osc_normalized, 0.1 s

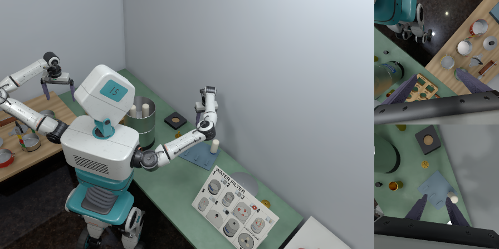R 556 -400 265, 0 1 -100, 48 -88 -1, 60. L 301 386 406, 0 0 -100, -32 95 0, 128. Base. Camera -756 -521 1586, 69 11 -72, 28 -95 11

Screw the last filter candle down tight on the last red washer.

[0.018, -0.145, -0.069, 0.002, -0.001, 0.132, 0.06, 0.000, 0.000, 0.000, 0.000, 0.000, 0.000, -1.00, 0.000, 0.000, 0.000]
